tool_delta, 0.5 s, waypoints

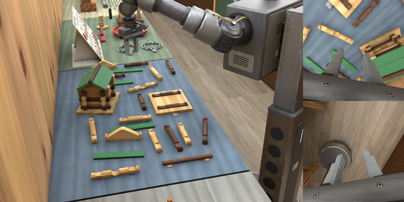R 471 523 2007, 0 100 1, 74 0 68, 40. L -117 599 1553, 0 100 0, -73 0 -68, 40. Base. Camera 838, -2 49 87, 100 4 0

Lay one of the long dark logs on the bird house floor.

R505501502500499500500 L495500503500501500500 B611500500
